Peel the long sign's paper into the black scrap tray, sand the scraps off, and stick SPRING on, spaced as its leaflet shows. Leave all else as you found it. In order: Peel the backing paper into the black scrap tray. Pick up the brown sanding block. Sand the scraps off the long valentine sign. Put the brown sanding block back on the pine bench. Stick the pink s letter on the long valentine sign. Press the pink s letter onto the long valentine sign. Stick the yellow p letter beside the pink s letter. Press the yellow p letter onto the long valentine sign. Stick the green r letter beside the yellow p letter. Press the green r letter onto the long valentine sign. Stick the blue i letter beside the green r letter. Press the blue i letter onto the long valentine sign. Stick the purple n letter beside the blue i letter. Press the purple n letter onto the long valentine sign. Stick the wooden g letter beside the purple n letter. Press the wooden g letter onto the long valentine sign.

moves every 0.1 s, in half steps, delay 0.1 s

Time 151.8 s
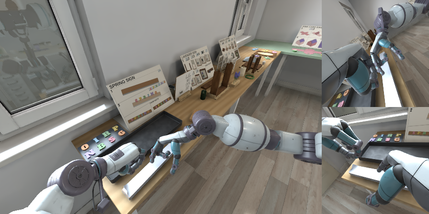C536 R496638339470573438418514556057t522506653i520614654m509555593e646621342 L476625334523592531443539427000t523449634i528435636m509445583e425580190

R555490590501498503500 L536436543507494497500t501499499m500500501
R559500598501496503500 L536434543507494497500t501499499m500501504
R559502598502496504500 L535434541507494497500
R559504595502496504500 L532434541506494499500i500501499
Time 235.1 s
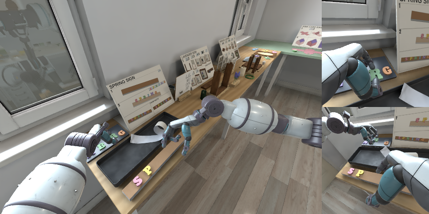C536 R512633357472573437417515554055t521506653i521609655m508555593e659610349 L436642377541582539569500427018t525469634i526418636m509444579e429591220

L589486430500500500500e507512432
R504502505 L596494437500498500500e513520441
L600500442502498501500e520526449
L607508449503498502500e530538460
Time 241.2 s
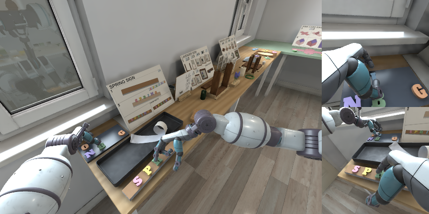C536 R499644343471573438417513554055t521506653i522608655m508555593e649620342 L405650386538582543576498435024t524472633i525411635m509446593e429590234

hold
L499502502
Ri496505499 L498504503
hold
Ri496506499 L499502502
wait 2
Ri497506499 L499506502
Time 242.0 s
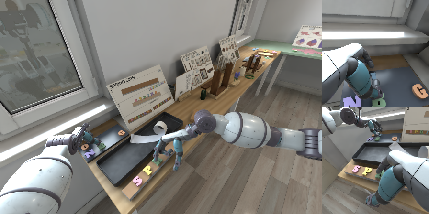C536 R499644343471573438417513554055t521506653i521609655m508555593e649620342 L405650386538582543576498435024t524472633i525411635m509446593e429590234

L499514502
L499520502
L497522501
Ri497506499 L497518501
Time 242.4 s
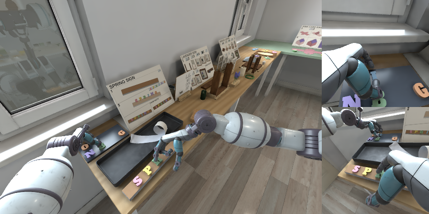C536 R499644343471573438417513554055t521506653i521609655m508555593e649620342 L405653386538582543576498435024t524473633i525411635m509446593e430591235

L499512502
hold
Ri497506499
Lt499497500i500503500
L501506503t500496500i501505500
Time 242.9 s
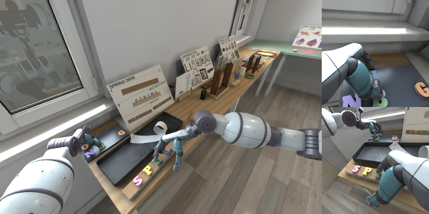C536 R499644343471573438417513554055t521506653i521609655m508555593e649620342 L405654386538582543576498435024t525473633i525411635m509446593e430591235

hold
Lt499496500i500505500
Lt499497500i500505500
hold
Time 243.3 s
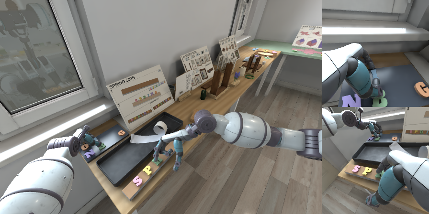C536 R499644343471573438417513554055t521506653i521609655m508555593e649620342 L405654386538582543576498435018t525469633i526417635m509446593e430591235

Lt499501500i500501500
Lt499498499i500503499m500500498
L502504501500502500500t500495498i501505498m500501496
L502506501t500494498i501506497
Lt500493498i502508497m500500496
Li501508497m500500496
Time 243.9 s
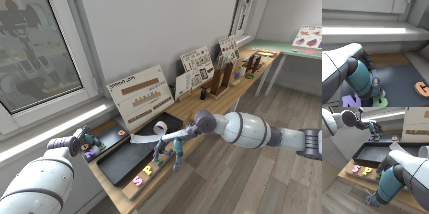C536 R499644343471573438417513554055t521506653i521609655m508555593e649620342 L405654386538582543576498435016t525469633i526417635m509447589e430591235

Lm500500496
Ri498507499 Lm500500496
hold
R501504503 L499502502m500500496
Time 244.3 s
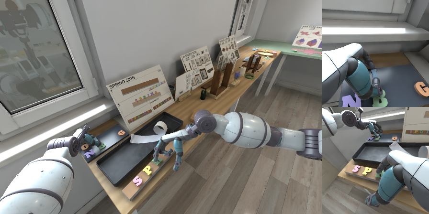C536 R499644343471573438417513554055t521506653i521609655m508555593e649620342 L405654386538582543576498435017t525468634i526417635m509446584e430591235

R502490504 L499494502
R507474512 L507482497
R514456519i499499500 L518468483t499496498i501506498m500499498
R531456533i501495501 L534462467t500497499i501504499
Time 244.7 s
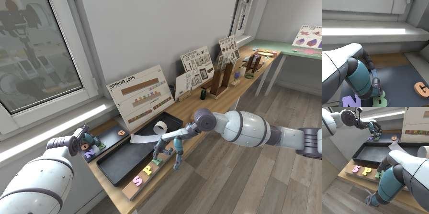C536 R500641344472573437417515554058t521506653i519616654m508555593e650618345 L405651386538582543576498435017t525469634i526417635m509446581e429590232

R547468551i502494501 L550460454i501505499m500498499
R560484565 L569464448t500496498i501506498
R564490573 L582466442e494498426
R564494573 L592470439t500495497i501507497e496498427
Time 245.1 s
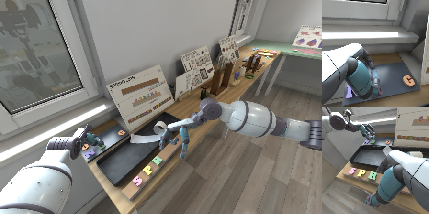C536 R510635355472573437417515554056t521506653i521610655m508555593e659610349 L417643376538582543576499435017t525469634i526417636m509444579e428591219

R562492573 L595468438t500494497m500500499e500498432
R557494565 L600476442t500493497i501508497e506506441
R548494554 L605478452500502500500e511510455
R533498537 L610490466502502501500e517522471
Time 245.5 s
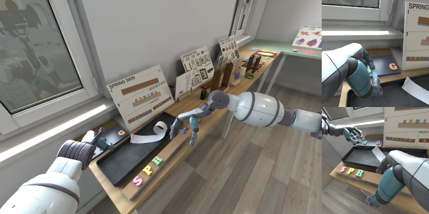C536 R522633369472573437417515554055t521506653i521610655m508555593e667603351 L436637364537582543577499436017t525468634i526417636m509444579e429592206

L616498479e523532487
L618510490502504501500
R498500499 L618514500502504504500
L618520505502502504500t500494497i501507497
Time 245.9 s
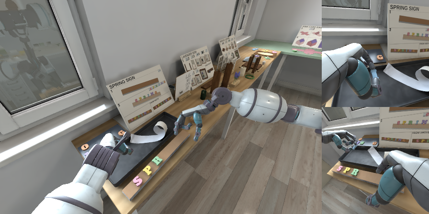C536 R525633372472573437417515554055t521506653i521610655m508555593e669602352 L459637360536582545576502435017t525468634i526417636m509444579e435600205

L620520508503502502500t500495498e548558525
L618518507505502503500t500498498i501504498e549556528
L616518506504502505500m500500501e553556529
L609524506502502504500m500500502e559556528
